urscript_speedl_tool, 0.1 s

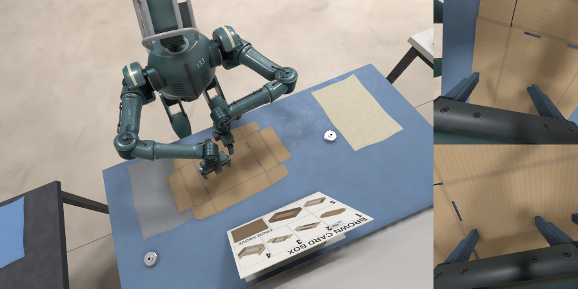R -111 981 325, 1 100 -2, 88 0 47, 110. L -65 934 438, 2 100 -5, 44 -6 -90, 100. Base. Camera 1776, -10 90 42, 99 11 0

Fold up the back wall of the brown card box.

speedl(in_tool([-0.002, 0.003, -0.009, 0.00, 0.00, 0.00]), a=5) # right
rq_move(0) # right
speedl(in_tool([0.000, 0.000, 0.000, 0.00, 0.00, 0.00]), a=5) # left
rq_move(24) # left
set_base([0.000, 0.000, 0.00])
